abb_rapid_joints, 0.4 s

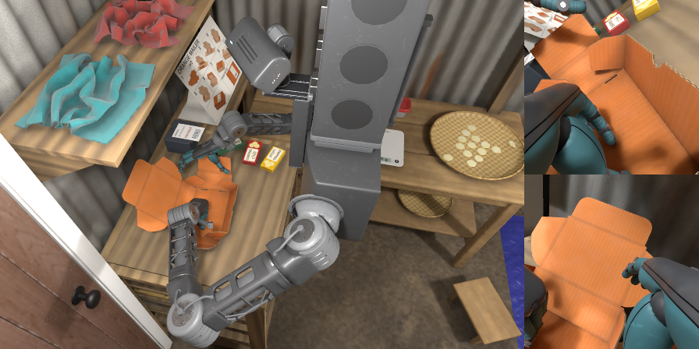R joints 4 32 -22 133 27 -75 39, 439 -115 129, 0 32 -95, 99 14 5, 96, tips 15 -36 107, 21 130 108, 4 130 109, -12 130 105. L joints 62 39 -92 105 79 -43 -26, 416 16 27, 0 0 -100, -5 100 0, 22, tips 17 -19 124, 16 -69 124, 6 -44 73, -10 -41 65. Torso joints 746. Base. Camera 65 652 1216, 12 -59 -80, -98 -19 -2
T_ROB_R: MoveAbsJ [3.7,31.9,-22.2,132.7,26.7,-75.5,38.6], vmax, fine, tool0;
T_ROB_R: g_MoveTo 96.0;
T_ROB_R: Set_thumb [15.1,-35.6,106.8];
T_ROB_R: Set_index [21.2,129.6,107.9];
T_ROB_R: Set_middle [4.0,129.7,108.6];
T_ROB_R: Set_ring [-12.1,130.2,104.6];
T_ROB_L: MoveAbsJ [61.9,39.1,-91.5,105.2,79.1,-43.2,-26.2], vmax, fine, tool0;
T_ROB_L: g_MoveTo 21.7;
T_ROB_L: Set_thumb [17.3,-19.3,124.0];
T_ROB_L: Set_index [15.5,-68.6,124.3];
T_ROB_L: Set_middle [6.3,-43.5,72.9];
T_ROB_L: Set_ring [-9.9,-40.5,64.5];
Set_torso [745.6];
Set_base [0.0,0.0,0.0];

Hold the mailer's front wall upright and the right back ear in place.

T_ROB_R: MoveAbsJ [5.5,16.6,-29.8,129.9,-0.4,-93.2,63.6], vmax, fine, tool0;
T_ROB_R: Set_thumb [15.1,-35.4,107.0];
T_ROB_R: Set_index [21.0,130.2,107.1];
T_ROB_R: Set_middle [4.0,129.5,108.6];
T_ROB_R: Set_ring [-12.1,130.4,104.5];
T_ROB_L: MoveAbsJ [60.6,39.2,-92.0,104.5,78.9,-41.8,-27.4], vmax, fine, tool0;
T_ROB_L: g_MoveTo 22.0;
T_ROB_L: Set_thumb [14.8,-21.1,124.2];
T_ROB_L: Set_index [15.0,-72.7,125.1];
T_ROB_L: Set_middle [6.2,-43.5,73.0];
T_ROB_L: Set_ring [-9.9,-40.5,63.9];
Set_torso [744.7];
